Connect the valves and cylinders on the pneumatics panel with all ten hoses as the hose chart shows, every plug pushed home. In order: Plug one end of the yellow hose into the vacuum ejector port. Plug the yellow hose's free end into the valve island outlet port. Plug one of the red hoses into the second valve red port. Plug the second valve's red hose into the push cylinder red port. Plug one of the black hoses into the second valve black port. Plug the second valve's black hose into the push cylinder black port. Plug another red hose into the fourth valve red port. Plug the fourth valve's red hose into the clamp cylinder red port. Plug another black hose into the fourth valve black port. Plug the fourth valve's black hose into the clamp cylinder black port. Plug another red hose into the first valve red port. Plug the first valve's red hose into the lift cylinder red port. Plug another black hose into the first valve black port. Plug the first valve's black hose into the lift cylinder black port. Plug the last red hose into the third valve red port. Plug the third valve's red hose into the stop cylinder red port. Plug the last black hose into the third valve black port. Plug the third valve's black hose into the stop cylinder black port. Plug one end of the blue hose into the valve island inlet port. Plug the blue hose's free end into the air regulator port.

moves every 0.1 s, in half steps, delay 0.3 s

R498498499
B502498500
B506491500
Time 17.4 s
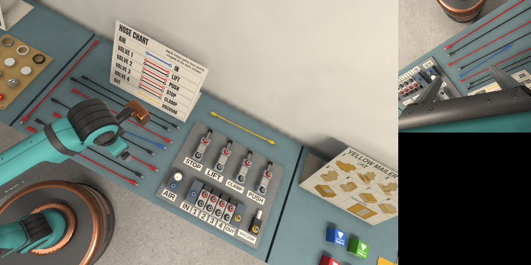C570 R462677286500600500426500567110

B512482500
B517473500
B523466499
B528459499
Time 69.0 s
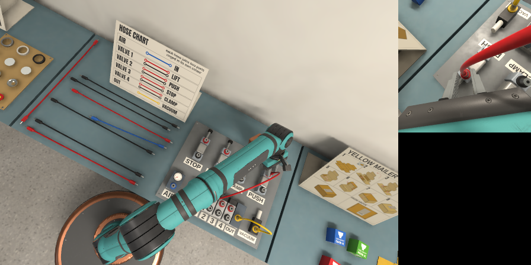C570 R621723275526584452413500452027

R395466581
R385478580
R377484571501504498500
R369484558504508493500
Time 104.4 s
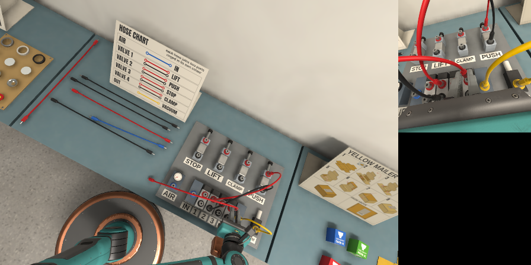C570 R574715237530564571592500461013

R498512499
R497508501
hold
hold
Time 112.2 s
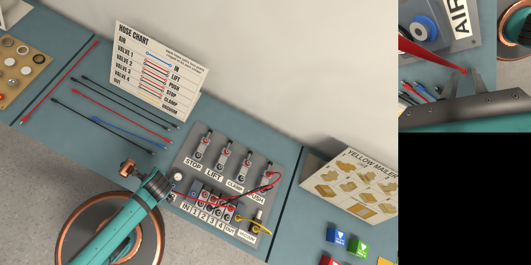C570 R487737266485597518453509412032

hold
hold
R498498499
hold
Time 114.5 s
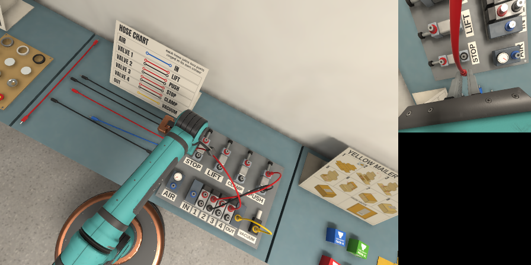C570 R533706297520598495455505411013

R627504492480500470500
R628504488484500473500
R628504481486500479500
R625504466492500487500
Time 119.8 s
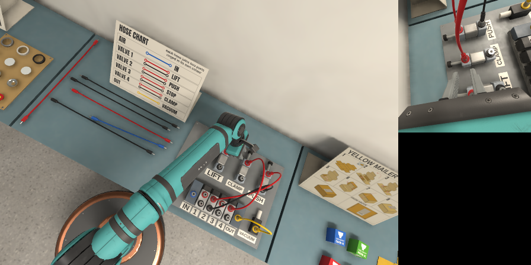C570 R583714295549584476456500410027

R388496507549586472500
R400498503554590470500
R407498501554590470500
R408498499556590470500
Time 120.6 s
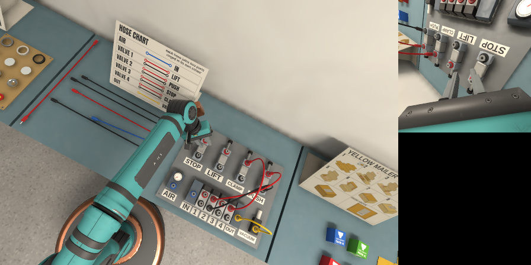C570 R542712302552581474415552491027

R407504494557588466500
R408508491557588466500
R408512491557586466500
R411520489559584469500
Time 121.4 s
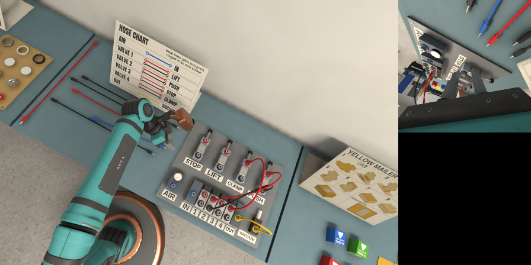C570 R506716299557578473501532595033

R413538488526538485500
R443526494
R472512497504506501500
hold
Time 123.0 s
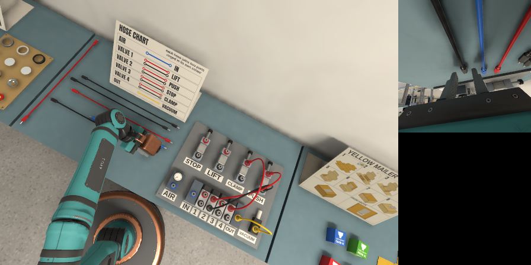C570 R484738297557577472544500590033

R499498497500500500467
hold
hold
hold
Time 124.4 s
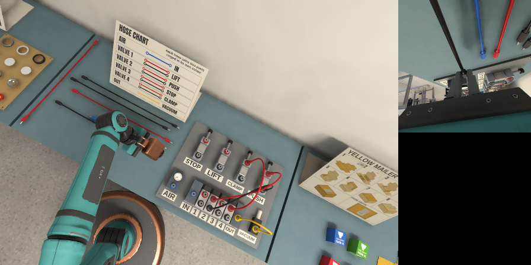C570 R488727291557578475547493588013

R547466435569534502500
R547466435568534506500
R544468437564532511500
R541470440559530511500
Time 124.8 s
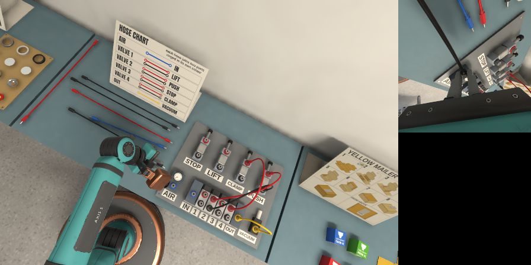C570 R498719279555583498562460567013

R537472445553526513500
R533474450546524513500
R532476454541522516500
R531480458539520515500
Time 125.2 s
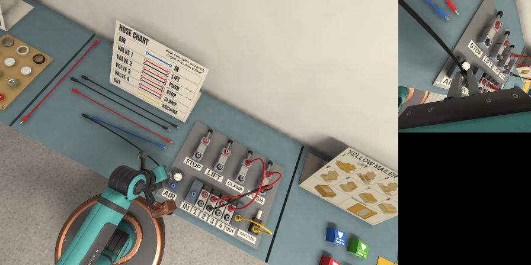C570 R507712266551583524578444529013

R531482458537520516500
R530482459534518518500
R528482459532518517500
R530482461532518517500
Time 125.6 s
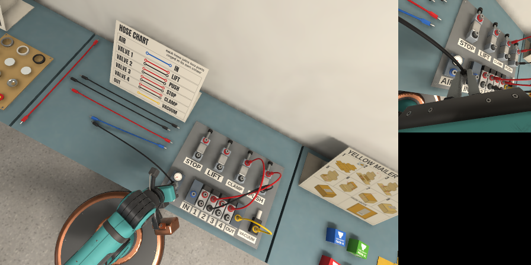C570 R513709259546580537585448507013

R530486461532516519500
R532486462531516521500
R534488461528514522500
R537488459528514522500
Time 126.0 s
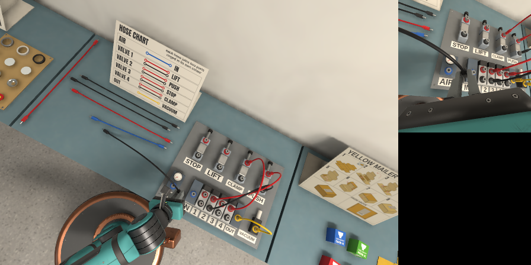C570 R519706250541576551591461485013

R542490457530514525500
R546492456531514527500
R556494451529514527500
R580498438522510522500
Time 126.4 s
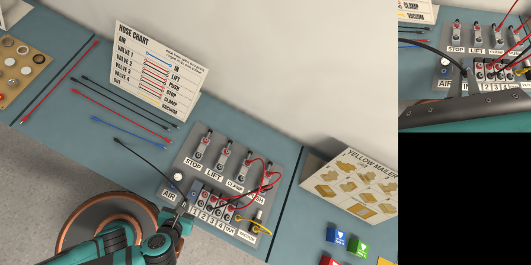C570 R525704243536571561593479470013

R600502426516508516500
R617508421510504509500
R616512425
R609512433
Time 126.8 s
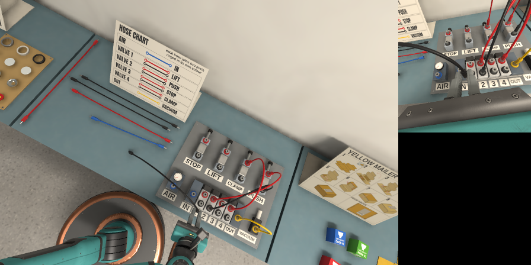C570 R539703232530565570592498462013

R595510447
R578510475
R559514507
R542522539
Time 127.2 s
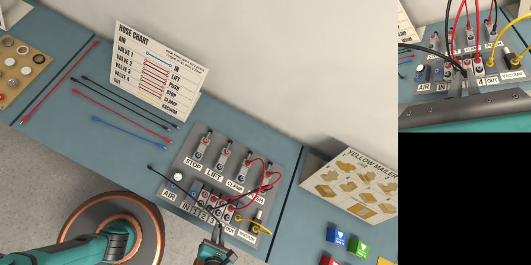C570 R557705221529564571592501461013

R529530554
R515536545
R506536525
R499522508
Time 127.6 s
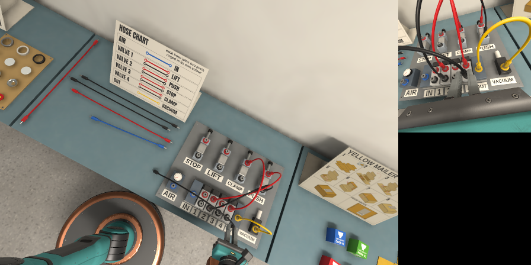C570 R569709223529565570592500461013

R497508501
hold
hold
hold
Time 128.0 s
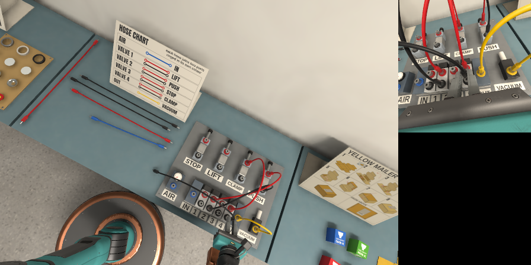C570 R570715228530564571592500461013

hold
hold
R497498501
hold
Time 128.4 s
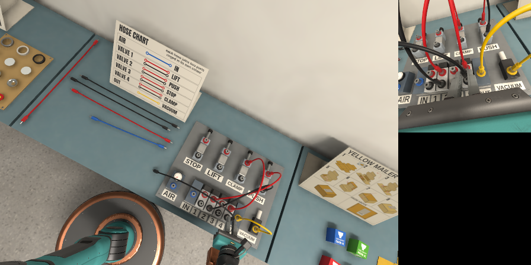C570 R570715228530564570592500461013

hold
hold
R496508501
R496520501
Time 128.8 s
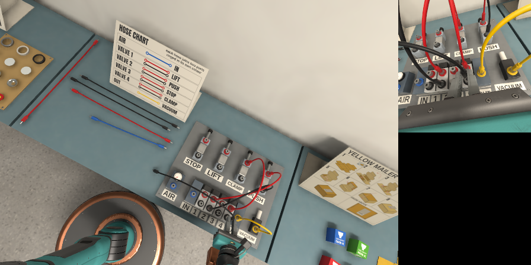C570 R570715228530564570592500461013

R498526499
R498524499
R498518499
R498512499
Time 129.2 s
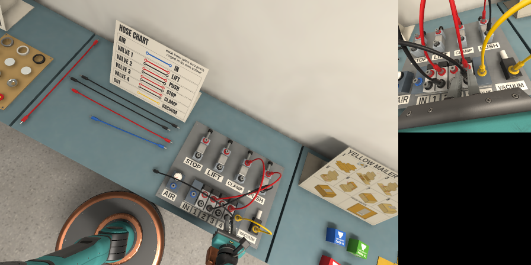C570 R570717228530564570592500461013

hold
R497504501500500500500
hold
hold
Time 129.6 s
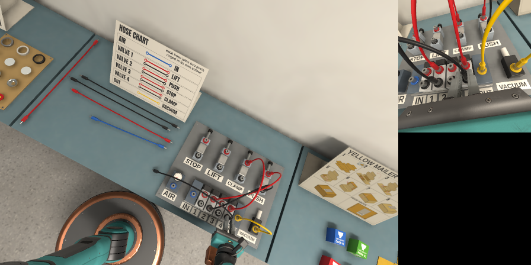C570 R570720228530564571592500461013

hold
R497506501
R497512501497500501500
R497518501
R499522502495500503500
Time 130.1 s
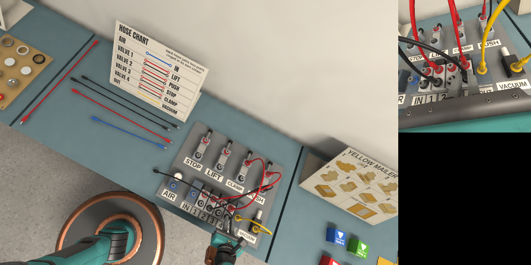C570 R570721228530564570592500461013

R499522502
hold
R497514501497500503500
hold
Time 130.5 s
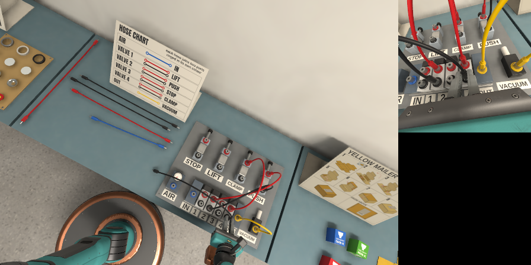C570 R570722228530565570592499461013

hold
R497504501499500502500
R497494501502500501500
R497492501
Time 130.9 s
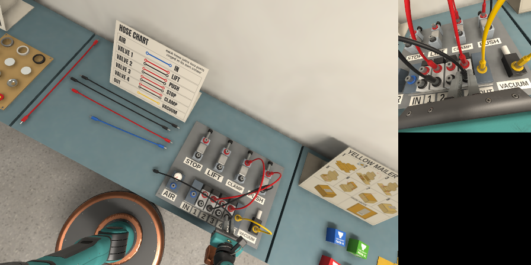C570 R570722228530564570592499461013

hold
hold
hold
R497496501503500499513
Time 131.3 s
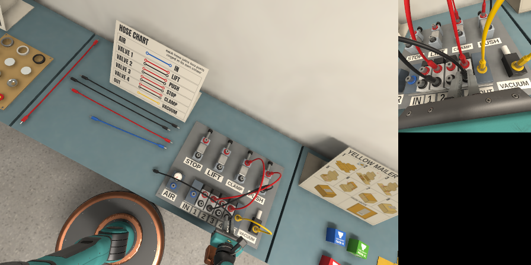C570 R570722228530565570592500461013

R497496497
R490480480
R480462458
R468440437
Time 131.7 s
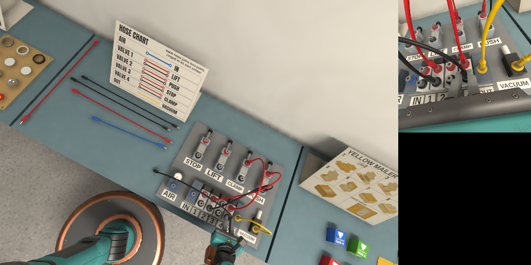C570 R570722228530565570592500461019

R461426428500498500500
R449418443497494497500
R437416467490488491500
R422414501478466472500
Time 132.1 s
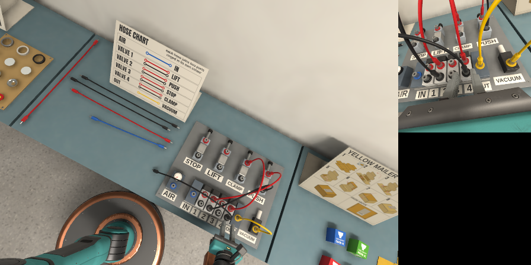C570 R567717222530564571592500460026

R413418526466442455500
R417428540458422444500
R427442543454414441500
R433456543455408439500
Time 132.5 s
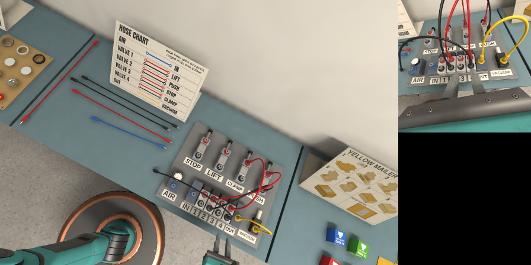C570 R556702214529566569595491469026

R434466546459406440503
R434478548462402443500
R434486552464400448500
R434498554468398451500
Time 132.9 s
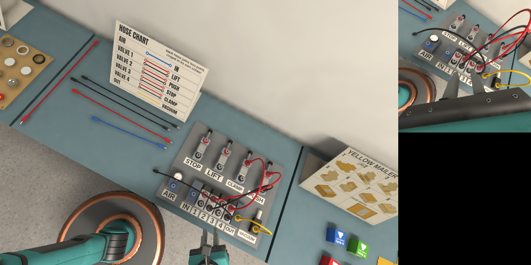C570 R541690223520577561580452535027

R436508554469396454500
R436518554473394455500
R437524555476392458500
R439530556479390461500
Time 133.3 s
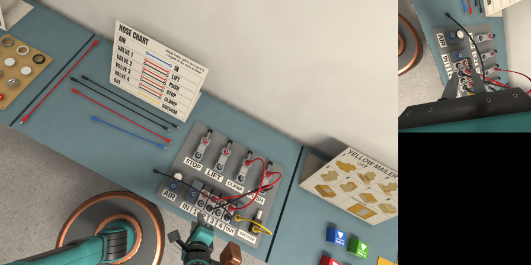C570 R530688232511584553531447579029

R439530556482388467500
R437530557483386469500
R437530557486386472500
R437534555489386477500
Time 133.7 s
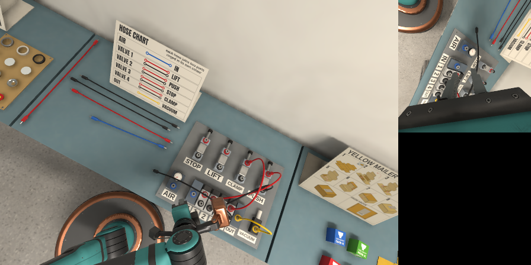C570 R518692242503591542457463583029

R439536556492384480500
R441538556495382484500
R443540557496382486500
R446544556499382491500
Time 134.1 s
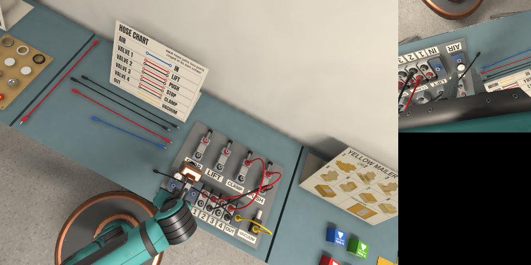C570 R505699254493596529404486524029

R447550558501384496503
R446560568503392499500
R444568574504406501500
R450562568503436503500
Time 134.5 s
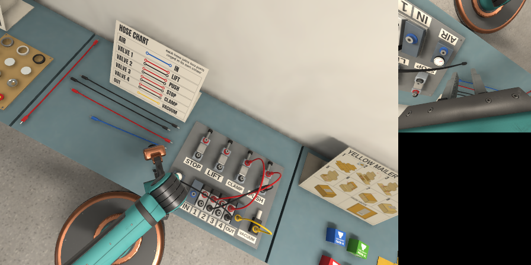C570 R496705263486597518409494459029

R462550553503464503500
R477528530
R489512513
hold
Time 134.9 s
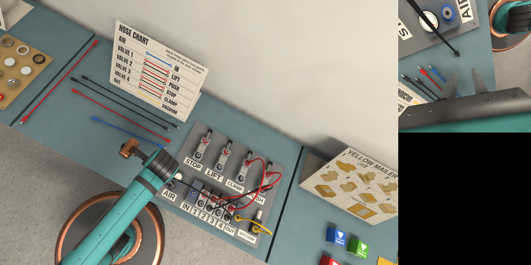C570 R486717276479597508450496414032

hold
hold
hold
hold
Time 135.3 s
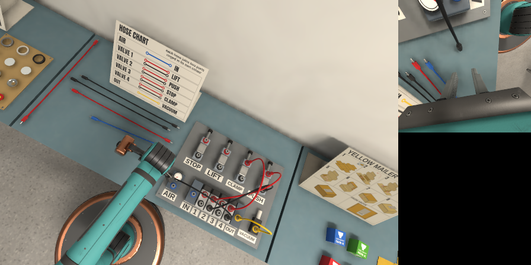C570 R483721280477597507455496411032

R501500498
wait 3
R508512494
R519530487499502497500
R529546482499502496500
R532554481498502493500
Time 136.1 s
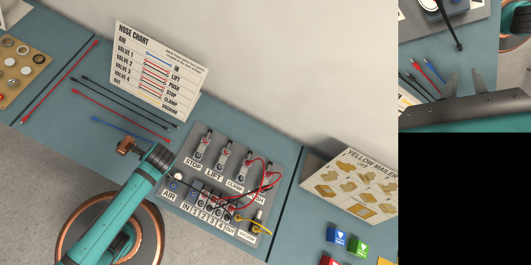C570 R484721280477597507455496411032

R528552484
R521548486499502497500
R514538490
R507528492
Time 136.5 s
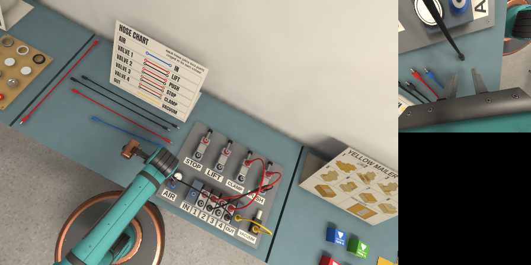C570 R488728277479598507454497411032

hold
R501504498
hold
R501498498500500500467
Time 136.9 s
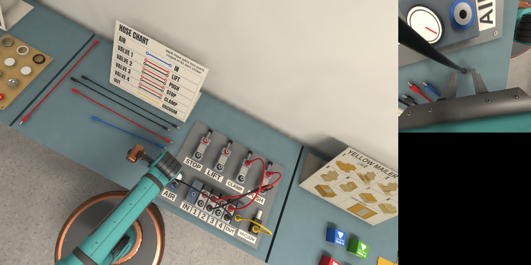C570 R492736276480598507453497412032

hold
R498498499
hold
hold
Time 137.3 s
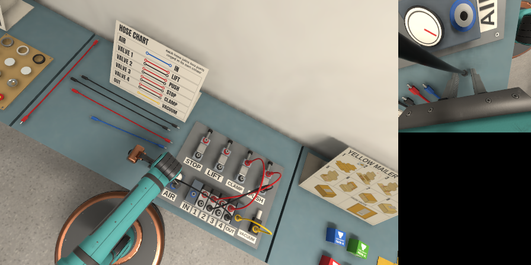C570 R492737276480598507453497412017

hold
R501472498
R507444498
R522414503501500498500
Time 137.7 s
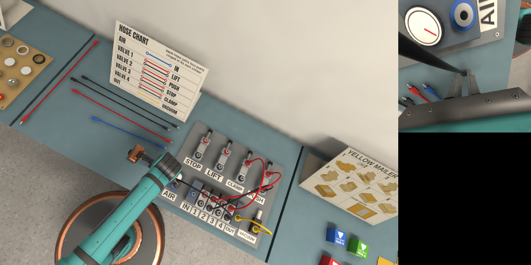C570 R492737276480598507453497412013

R540404513499500496500
R568406529495500490500
R591418543490498480500
R609434553487498470500
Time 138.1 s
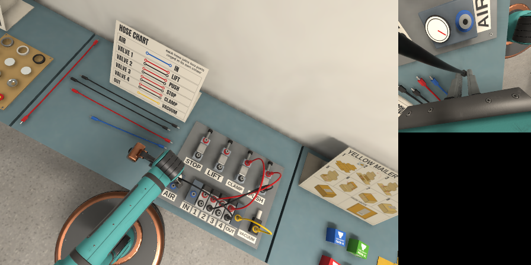C570 R494726276481598507453497412013

R615444555482498465500
R620454546482498460500
R624464533482498460500
R630476509482496458500
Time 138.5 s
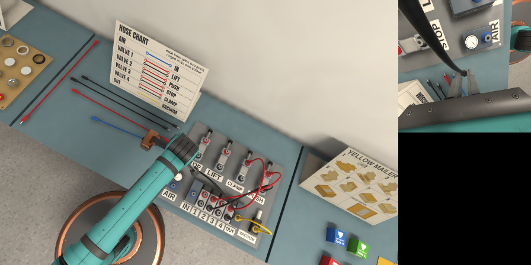C570 R511712284494600501453498412013

R632486491482496458500
R631496474482496458500
R628500464482498460500
R628504458483498463500
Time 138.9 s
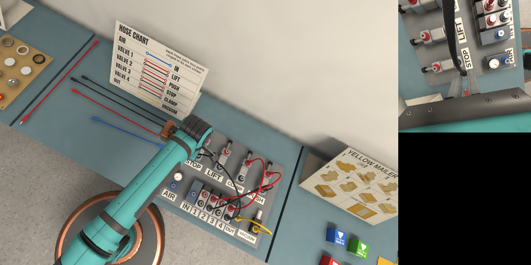C570 R535706289518598489455499411013

R629506454484498467500
R627506447489498475500
R623508440492500485500
R609516439
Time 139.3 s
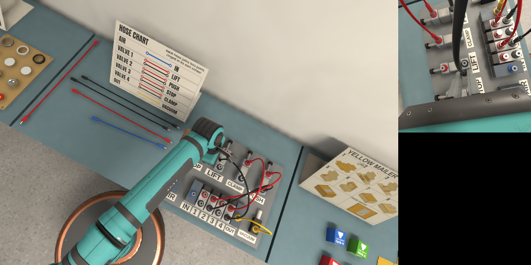C570 R562707282543588479456500410013

R591526442
R563534458
R536536474
R515526488
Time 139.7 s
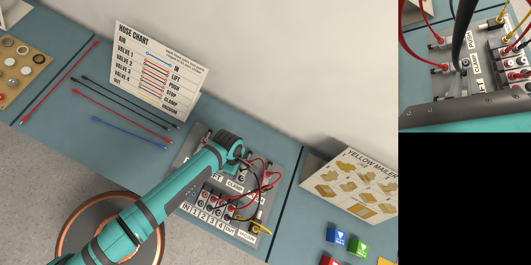C570 R581709273548584476456500410013

hold
hold
hold
hold
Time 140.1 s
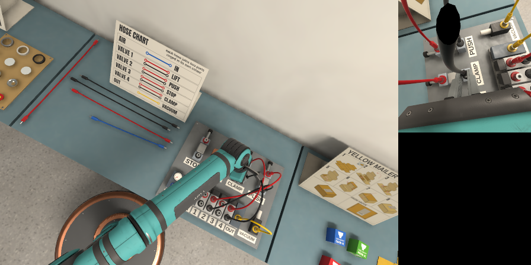C570 R588715269548584476456500410013

hold
hold
R497498501
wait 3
R498508499501498498500
R498520499
R498526499
R499524497
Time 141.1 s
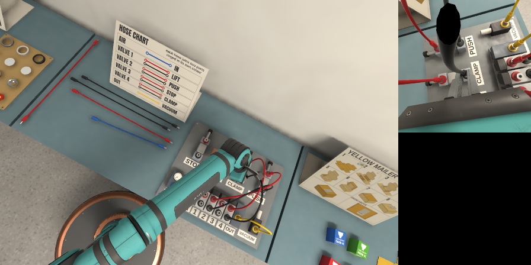C570 R587715269548584476456500410013

R499518497
R498512499
hold
hold
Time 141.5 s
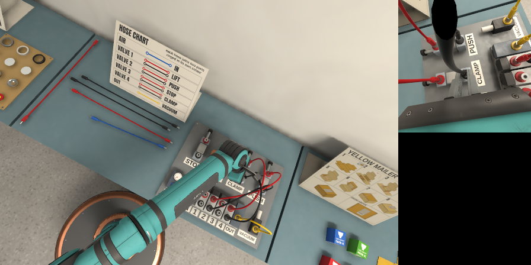C570 R587720269549584476456500410013

R498504499
hold
hold
R498510499501500503500
R498516499
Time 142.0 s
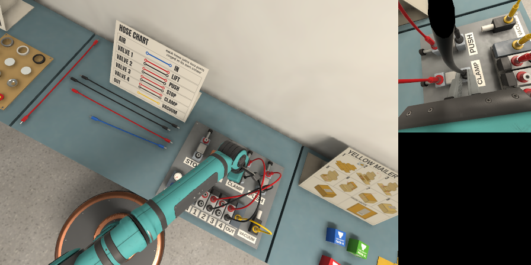C570 R587721269550583476457500410013

R499522497503500505500
R499524497
R498524499
hold
hold
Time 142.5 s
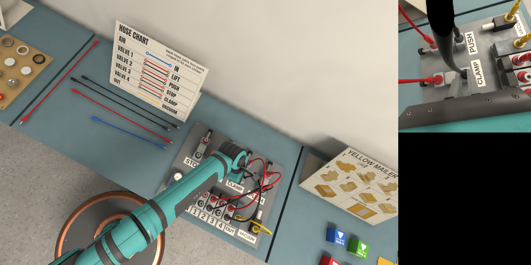C570 R587722269549584476457500410013

hold
R498504499501500503500
R498494499500500500500
R498492499
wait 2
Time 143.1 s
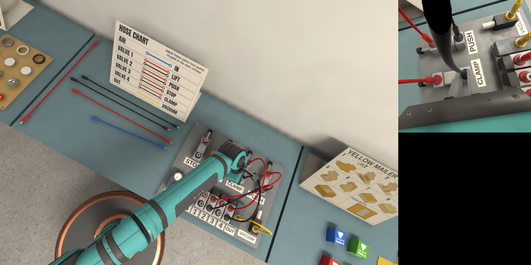C570 R587723269549584476456500410013

R498496499501500498514
R496494501
R482478509
R464460520
R434450539
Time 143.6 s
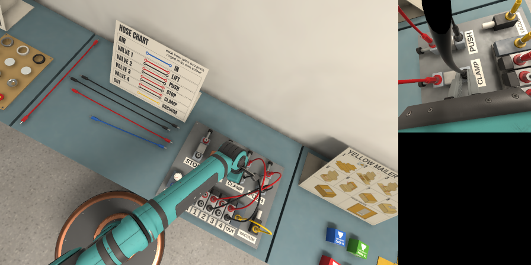C570 R587723269549584476456500410026

R412452557502502501500
R394466570505510497500
R391480575513522494500
R400494568526546485500
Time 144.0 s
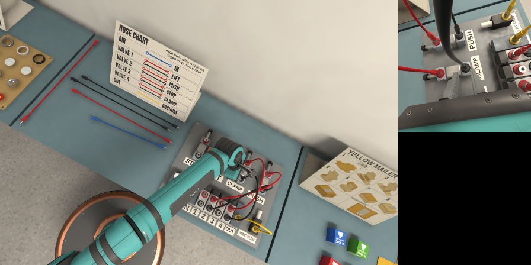C570 R582718273549584476456500410027

R411500559539568477500
R425502549549584472500
R433504543554590470500
R438504541557592468500
